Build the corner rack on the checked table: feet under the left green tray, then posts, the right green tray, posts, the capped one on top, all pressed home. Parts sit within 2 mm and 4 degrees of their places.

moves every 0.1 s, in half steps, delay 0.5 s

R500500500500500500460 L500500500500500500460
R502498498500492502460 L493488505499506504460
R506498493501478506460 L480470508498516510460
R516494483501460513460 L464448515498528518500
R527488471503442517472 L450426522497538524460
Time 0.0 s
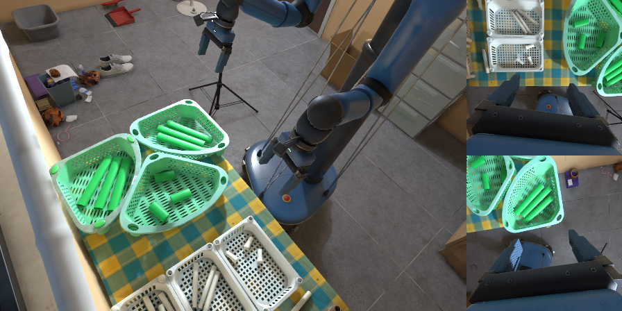C554 R500657455477596487439496579094e579627500 L548662345472595484455502589094e622629405

R537484461504432521500 L441412526492546529471
R545484452505428526500 L439408528489548530500
R550482447504426528500 L438406530487548532500
R553480444504424529500 L436406531485548532500
R553480444505426532500 L438408530485546532500
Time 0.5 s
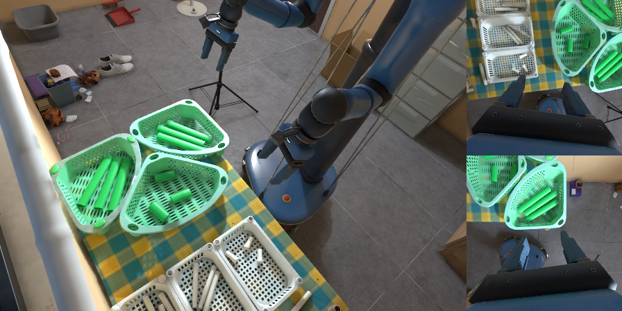C554 R502656452474595482423491563056e581628501 L542654348461591488470499595065e621629404

R555480444505428532500 L442412531483544531500
R555480444505428534500 L453426527484538527500
R552480446505428536500 L467446520488528520500
R549482451504432538500 L481468510493516513500
R542484458502438537500
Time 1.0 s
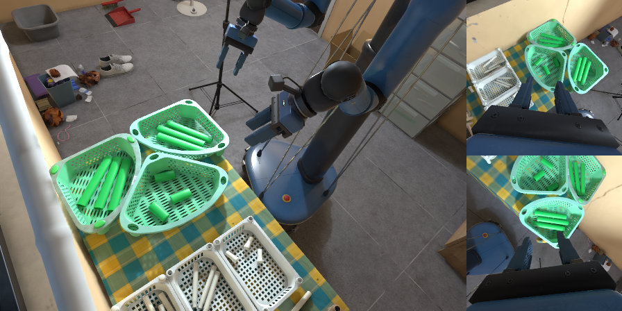C554 R516652438469589466406466498050e590629505 L525628356434575502514510599043e615629399

R531488468502448531500
R518492481501464523500
R506496493501480513500 L500500500
hold
R500500500500498500500
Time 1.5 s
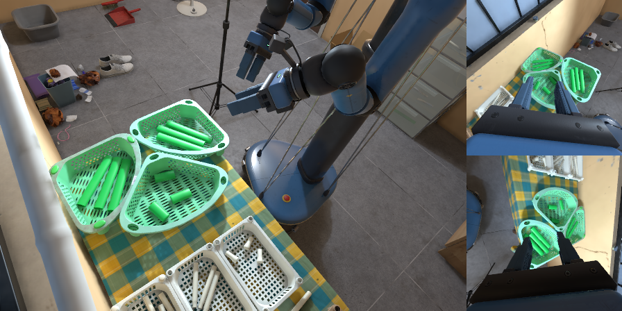C554 R530646423468580449444440442050e596629510 L515613361423562513536525590043e608627393

hold
hold
B500503498
B502511492
B504522484
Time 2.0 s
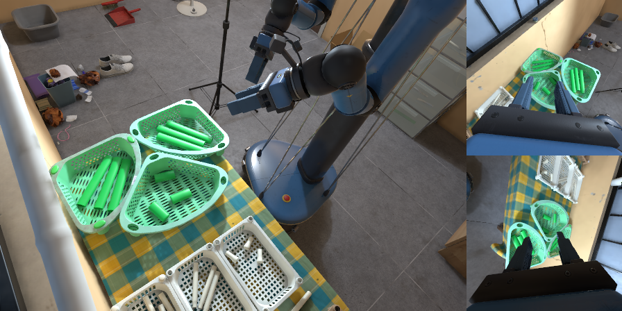C554 R533645420470576442469435431050e598629512 L516613361423562514536525590043e608627393

B506532477
B507540471
B508547466
B509552462
B511554459
B511554459
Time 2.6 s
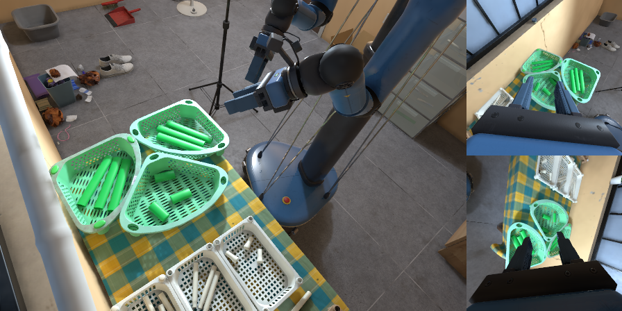C554 R533645419468575442467434432050e600629508 L513612361423562515538526589043e607627388

B510552461
B509549464
B508543468
B506535474
B504525481
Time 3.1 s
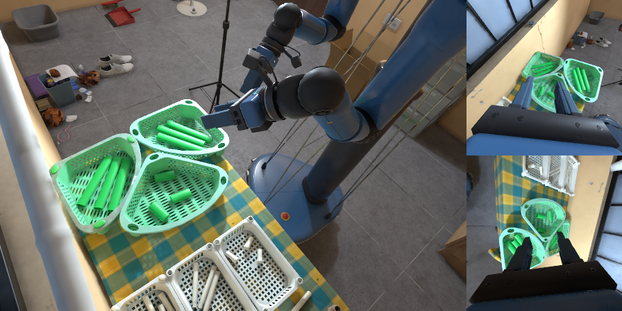C554 R529645404461576448458435437050e607629484 L502613348426562526550525583043e598627366

B503515489
hold
hold
hold
hold
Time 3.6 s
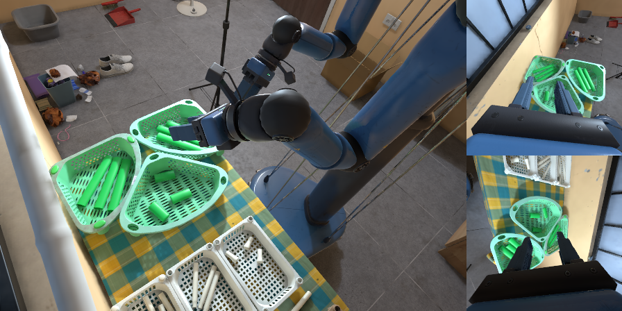C554 R522645391455576453450435443050e610629462 L488613340430562535560525576043e586627345

hold
hold
hold
hold
hold
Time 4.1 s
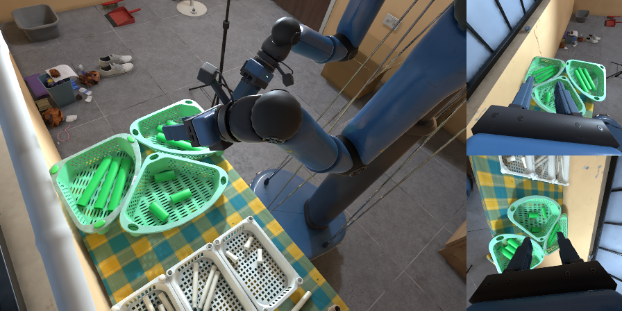C554 R521645391454576454449435444050e611629458 L486613340431562536562525574043e584627342

hold
hold
R500506498e500506500 L500506498e500506500
R500516498e500516500 L500516498e500516500
R500524500e500526500 L500524500e500526500
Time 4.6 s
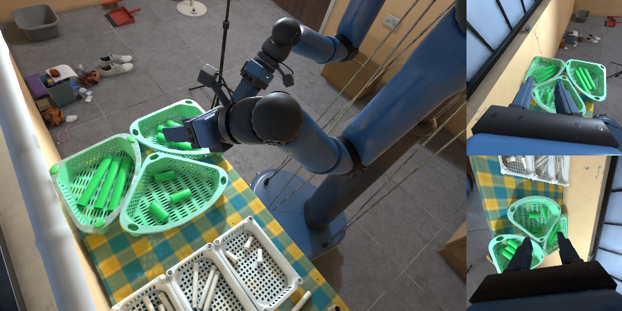C554 R521645390454576454449435444050e611629458 L486613339431562536562525575043e584627342

R500532502e500534500 L500532500e498534500
R500540502e500540500 L500540502e500540500
R500548500e502542500 L500548502e504542501
R500550500e503540503 L500550500e507542504
R500546500e502540502 L500546498e504540501
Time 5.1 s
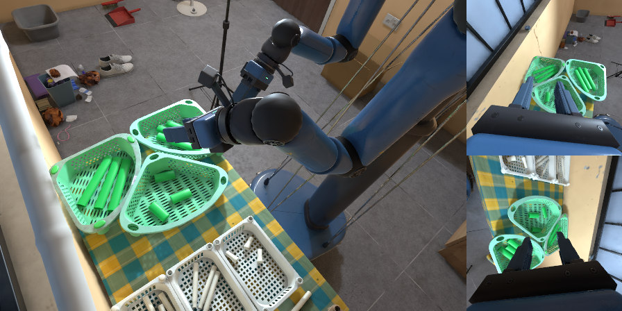C554 R521647390454576454449435444050e611631458 L486615340431562536562525575043e584629342

R500540500e500540500 L500540498e500540500
R500538500e500540500 L500538500e500540500
R500536500e500540500 L502536500e498540500
R502538500e500540500 L502538500e500540500
R502542500e500540500 L500542500e500540500
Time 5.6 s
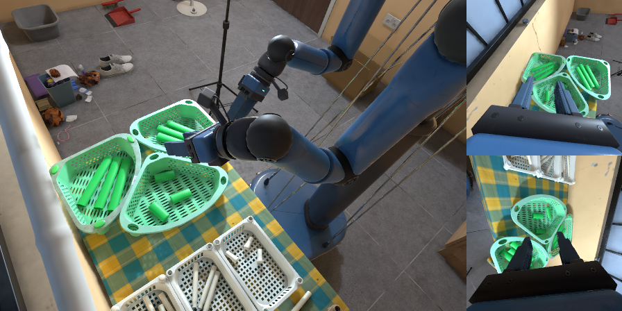C554 R521659391454576454449435444050e611642458 L486627340431562536562525575043e585640342

R500540500e500540500 L500540500e500540500
R500536500e498540500 L500536500e498540500
R500538500e500540500 L500538500e500540500
R500540500e500540500 L500540500e500540500
R500540500e500540500 L500540500e500540500
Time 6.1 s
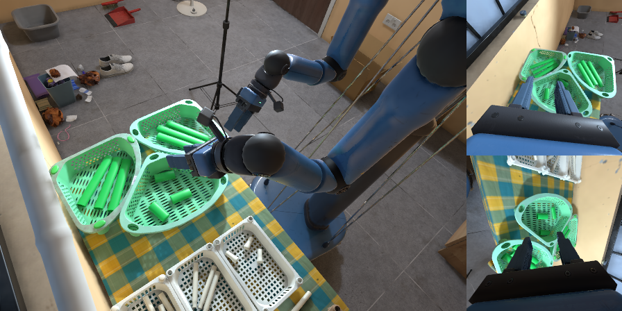C554 R521670390454576454449435444050e611653458 L486638340431562536562525575043e585651342

R500540500e500540500 L500540500e500540500
R500538500e500540500 L500538500e500540500
R500536500e500540500 L500536500e500540500
R500538500e500540500 L502538500e500540500
R500540500e500540500 L502540500e500540500
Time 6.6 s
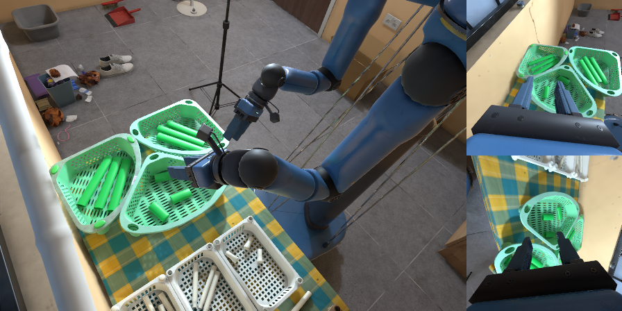C554 R521681390454576454449435444050e611664459 L486649340431562536562525575043e585662342

R502540500e500540500 L500540500e500540500
R502540500e500540500 L500540500e500540500
R500538500e500540500 L500538500e498540500
R500538500e498540500 L500538500e498540500
R500534500e498540500 L500534500e496540499
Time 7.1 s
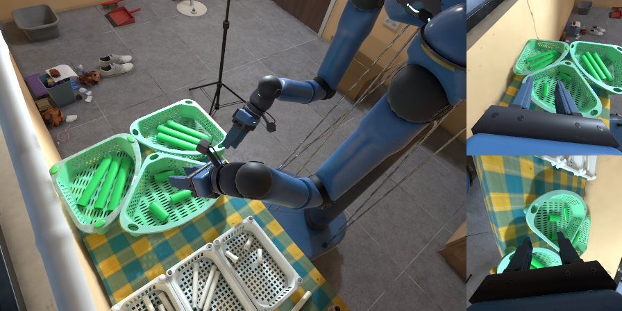C554 R521692390454576454449435444050e611675458 L486660340431562536562525575043e585673342

R500526500e497538497 L500526500e493536496
R500516500e497526497 L500516500e495524497
R500508500
hold
hold
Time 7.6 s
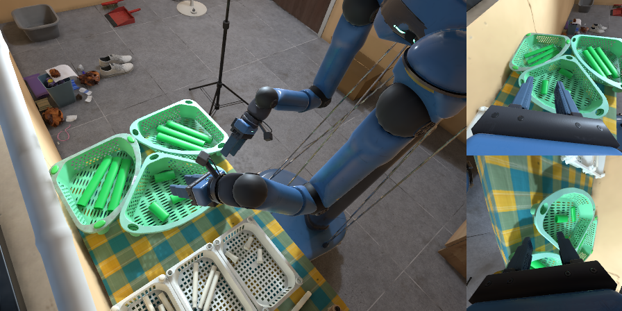C554 R521703390454576454449435444050e611686458 L486671340431562536562525575043e585684342

hold
L500502500
hold
R493512492
R485526483
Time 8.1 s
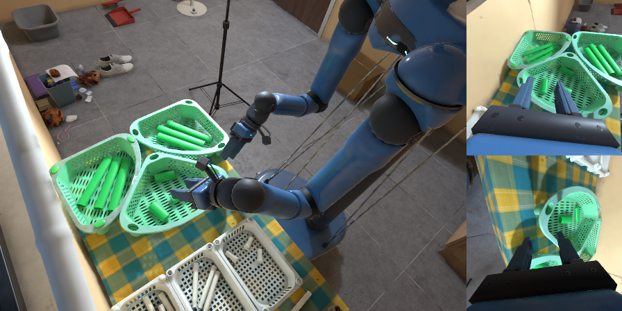C554 R521707390454576454449435444050e611692458 L486675340431562536562525575043e584690342

R477538473
R472546467
R474546470
R474538476
R479532481
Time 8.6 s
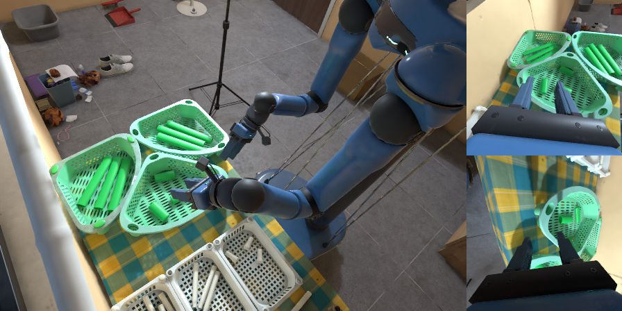C554 R521709390454576454449435444050e610692458 L486676340431562536562525575043e584690342

R485524485
R492516490
hold
hold
R500498500500500500460
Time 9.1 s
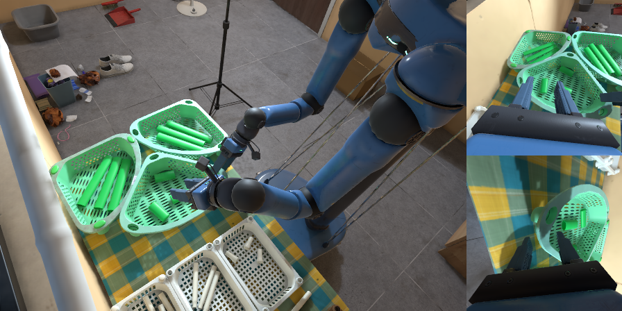C554 R514720382454576454449435444050e605692454 L486676340431562536562525575043e584690342

R500498500500500500460
R500500500500500500460
hold
R500500500500500500463
hold
hold
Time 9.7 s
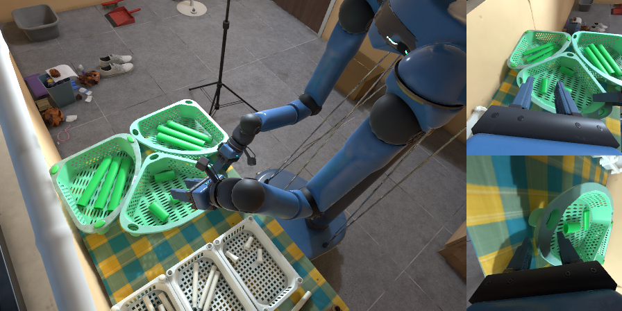C554 R511724380454576454449435444050e603691453 L486676340431562536562525575043e584690342

hold
hold
hold
hold
R502488500
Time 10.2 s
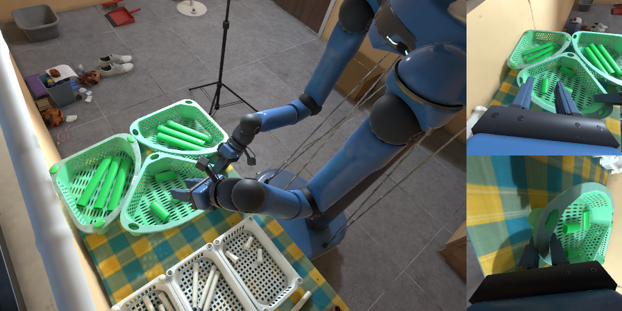C554 R511724380454576454449435444025e603691453 L486676340431562536562525575043e584690342

R502476500
R498460500
R498448500
R500438500
R500434500
R500440500
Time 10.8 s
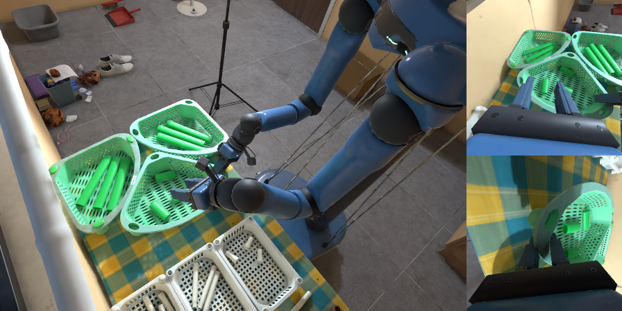C554 R512723380454576454449435444025e603691452 L486676340431562536562525575043e584690342

R500452500
R500474500
hold
hold
hold
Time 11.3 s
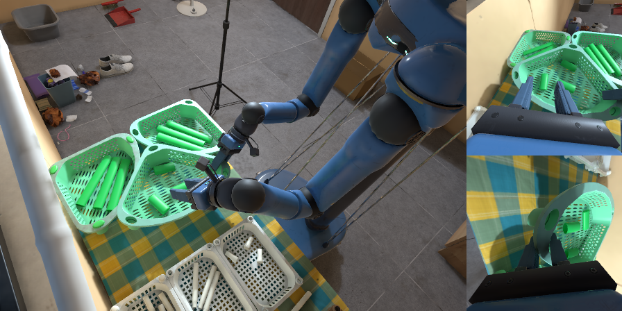C554 R511709380454576455448436444025e599691450 L486676340431562536562525575043e584690342

R500498500
R500498500497500503500
hold
hold
hold
hold
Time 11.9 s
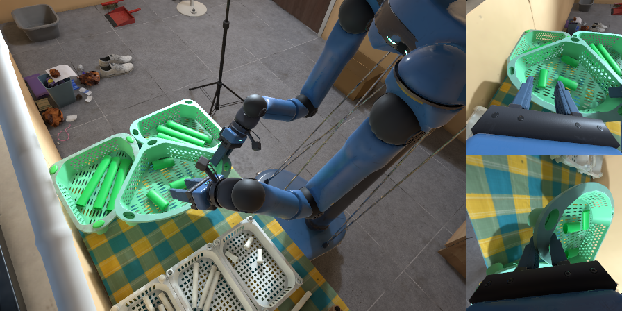C554 R511703380454576454448435444025e598691449 L486676340431562536562525575043e584690342

hold
R500498498
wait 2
R500498500
hold
R500496502 L500500502498502500500
R498494510500508500500 L498498508489512504500
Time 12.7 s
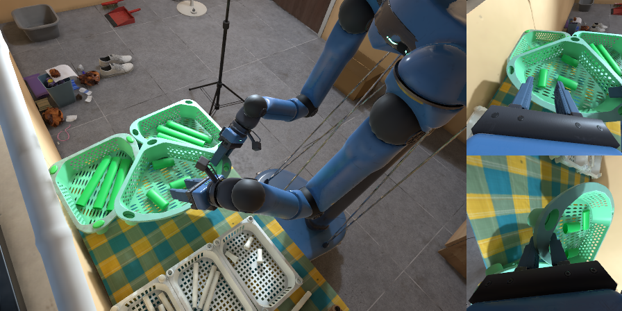C554 R511703380454576454449435444025e598691449 L486676340431562536562525575043e584690342

R496494520500520498500 L497498516478526508500
R493490533500528498500 L488496538465542513500
R492486547500532498500 L477492561455556517500
R489488559500534498500 L469490577451564520500
R491494563500534498500 L465492587450568522500
R494500566500534500500 L464492593452570523500
R496502569500534502500 L464494591454570523500
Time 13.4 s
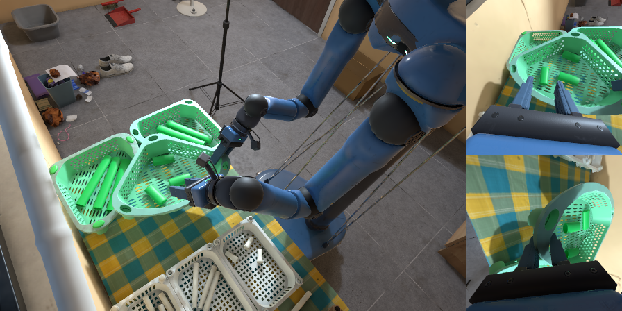C554 R511702382451577458444436448025e598691449 L486676341433564538568533565043e582689342

R496506567500534502500 L465496589456572525500
R497508561499534504500 L465498587458574526500
R497508544499528504500 L464502582462574527500
R498504526501520504500 L465504578464574527500
R500500510502510502500 L466508573466574527500
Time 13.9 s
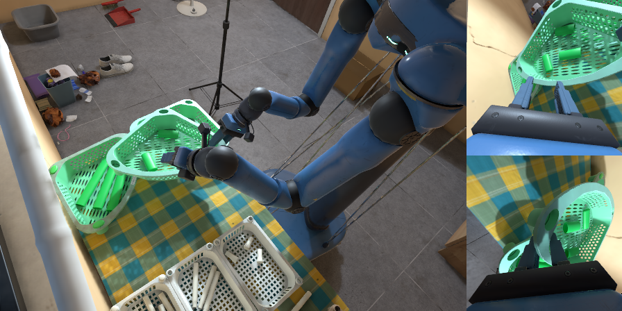C554 R508700398443579476428438469025e601691451 L477674363445571544578563496043e569685345

R502500502 L469512567467576528500
L471516561469578528500
R500498500 L471520557471578529500
L473522551473578529500
L474526546475580529500
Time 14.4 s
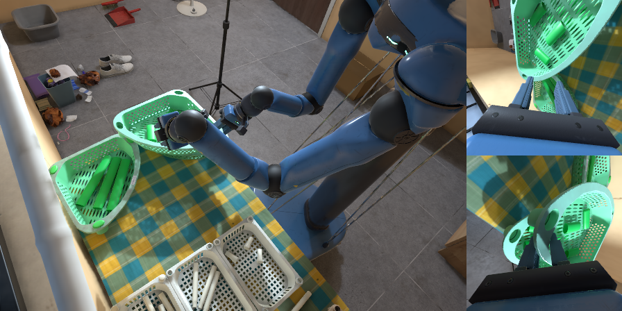C554 R508702412437577494423437491025e605692454 L467674386460578548532561428043e553677353

L477530542477580530500
L480534537480580528500
L483538531482578527500
L487538524484572525500
L495536515488552518500
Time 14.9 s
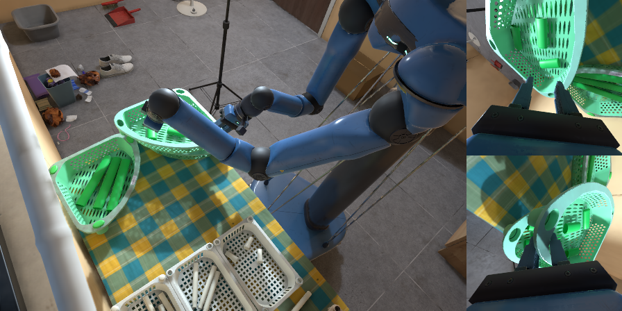C554 R508702412437578494423437491025e605692454 L458679403476584549457536417043e542668361

L498528508494532511500
L500516502497514505500
L500502500500504502500
L500498498
hold
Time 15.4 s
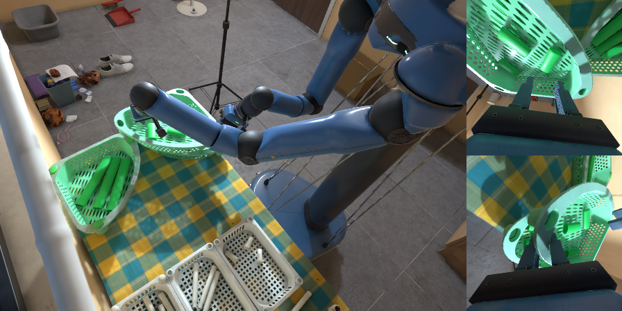C554 R508702412437578494423437491025e605692454 L453690413490588546405506468043e534658367

hold
hold
hold
hold
hold
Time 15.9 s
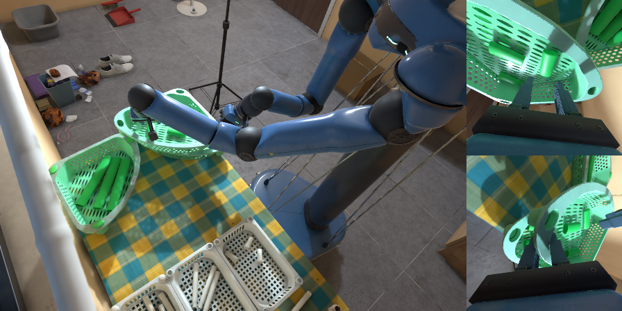C554 R508702412437578494423437491025e605692454 L453694414493589545401500483043e533657368

L498514498
L499530496500498500500
L499542496
L498546500
L500542502
L502532502
L502524502
L500518502
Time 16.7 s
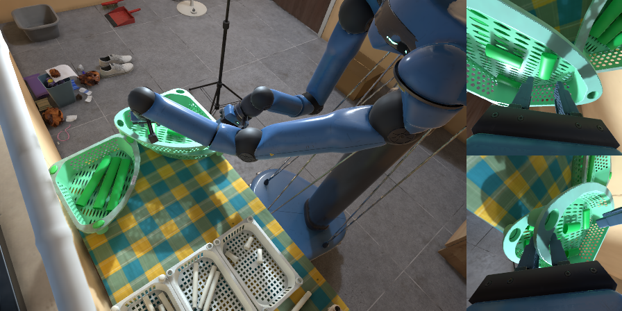C554 R508702412437578494423437491025e605692454 L452697414492589545402501482043e533657367

L500508502
L500502500
hold
L500498500500500500497
L502498500
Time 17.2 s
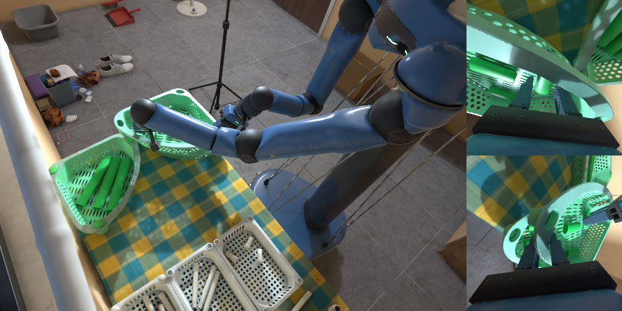C554 R508702412437578494423437491025e605692454 L452707414492589545402500482043e534658367

hold
hold
L500500500500500500497
hold
L500498500500500500497
hold
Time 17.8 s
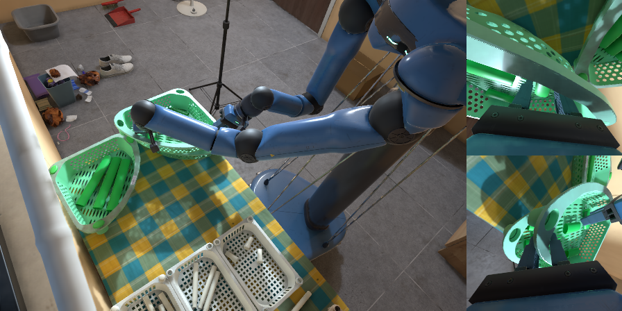C554 R508702412437578494423437491025e605692454 L452709414492589545402501482043e534658367

L500498500500500500497
hold
L500500500500500500497
hold
L500498500500500500497
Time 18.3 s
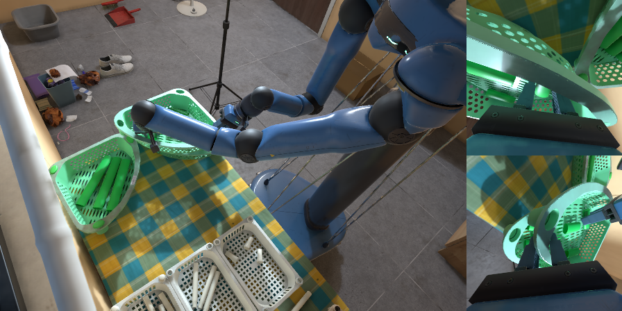C554 R508702412437578494423437491025e605692454 L452709414492589545402501482035e534658368

hold
hold
hold
L502484500
L502464500
L500442498
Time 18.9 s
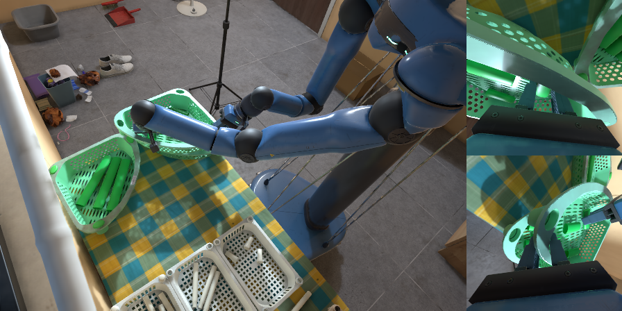C554 R508702412437578494423437491025e605692454 L452709414492589545402501482031e534658368

L497426495498500502500
L493424476489498504500
L492432453478498508500
L489448426467498511500
L490464404457498511500
L493478390451498510500
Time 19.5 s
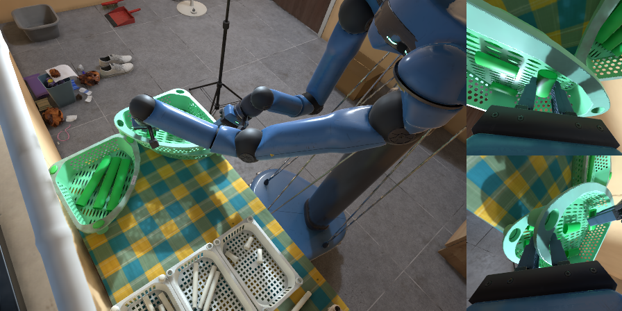C554 R508702412437578494423437491025e605692454 L452701414492589545402501482031e533657368

L496488387451498508500
L500502385450500506500
L506512385450502506500
L510518386450504504500
L512526388449504499500
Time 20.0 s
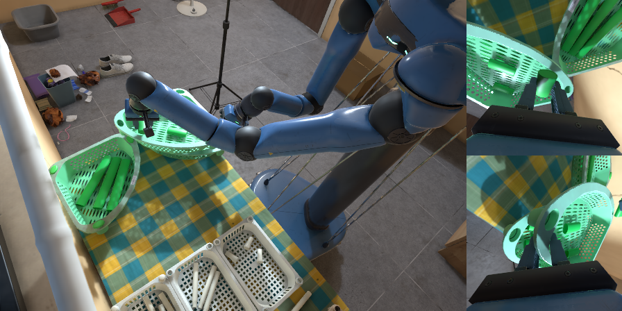C554 R508702412437578494423437491025e605692454 L449685398484596521402488481031e532655367

L513532392449504497500
L516538397452506496500
L517544399452508494500
L517550403453508492500
L517556410453510490500
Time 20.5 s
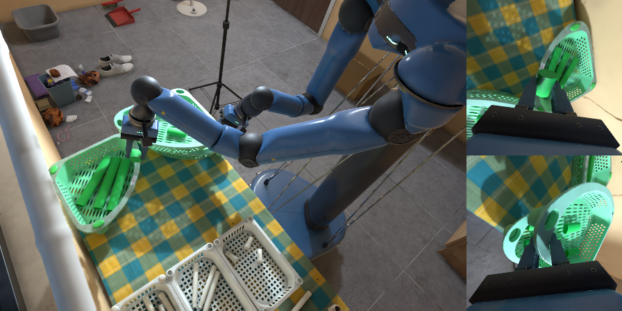C554 R508702412437578494423437491025e605692454 L450685367478595477404475491031e535660364

L518562416455512490500
L517568422455512488500
L515572430458512487500
L512578445464512488500
L510578461471510490500
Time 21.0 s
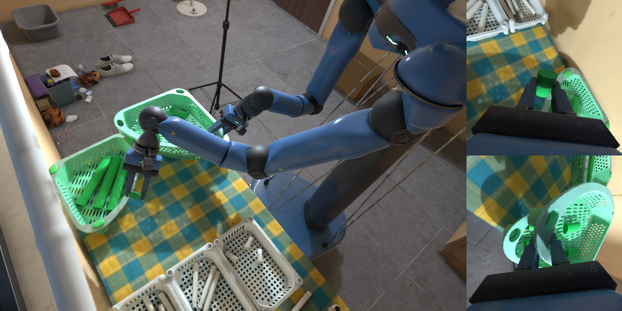C554 R508702412437578494423437491025e605692454 L454696339479577439402479507031e542669360

L509564477485508493500
L504546493
L502524500
L502508500500500500500
L502502500
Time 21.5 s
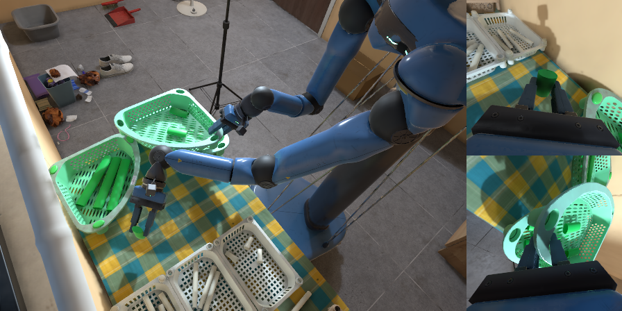C554 R508702412437578494423437491025e605692454 L458715319479550416403496522031e548674357

hold
hold
hold
hold
hold
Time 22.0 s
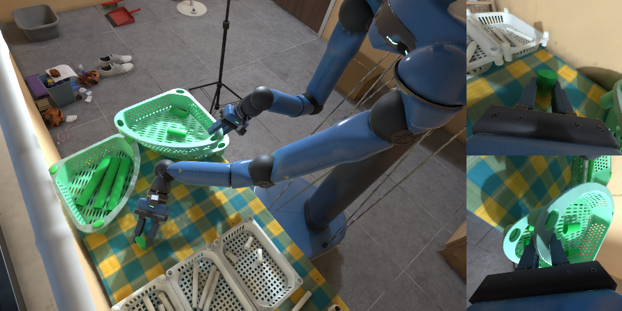C554 R508702412437578494423437491025e605692454 L459725316478545413403500525031e547673357

hold
L500500500504492499500
L500500500507486497500
L498500500507484495500
L500498500507484495500
L500498502505490497500
L500498500502496498500
hold
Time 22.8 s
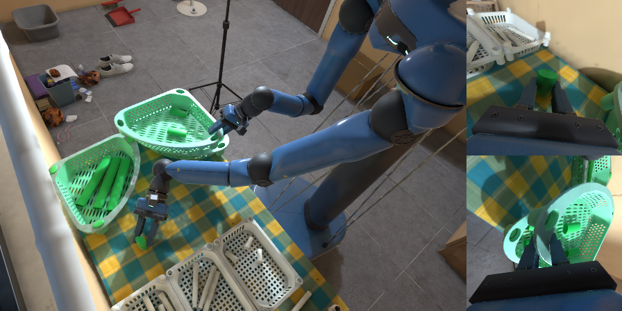C554 R508702412437578494423437491025e605692454 L459725316481546413402500521031e545671357

hold
hold
L502498502
hold
hold
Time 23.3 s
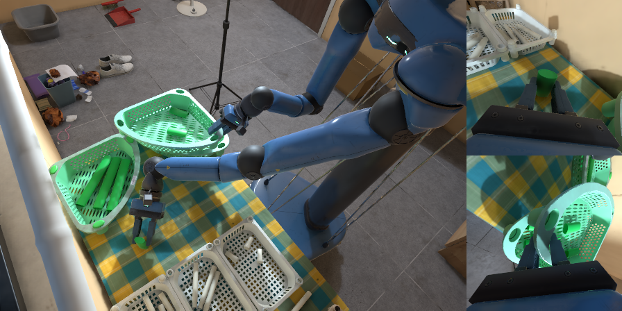C554 R508702412437578494423437491025e605692454 L458725316491550414401503512031e537664358

hold
L500498500500500500521
hold
hold
hold
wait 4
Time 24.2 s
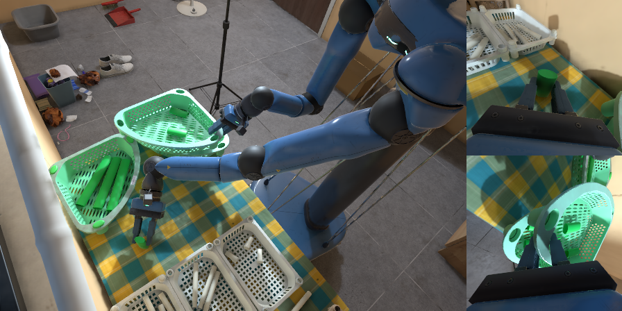C554 R508702412437578494423437491025e605692454 L459724316491550414401503512031e537664358

hold
hold
L500502500500506500500
L502502500500514500500
L504500499500516500500
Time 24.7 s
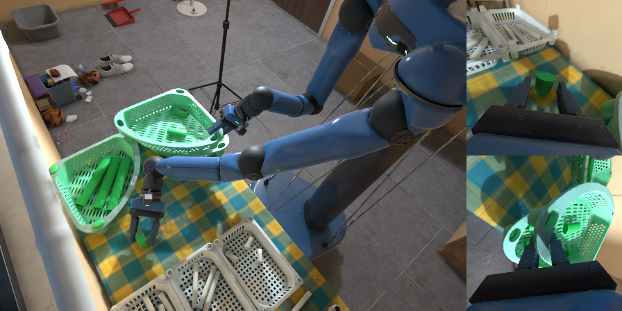C554 R508702412437578494423437491025e605692454 L459724316491550414401503512052e537664358

L502498498500516500500
L500498500
hold
hold
L502500500500500500497
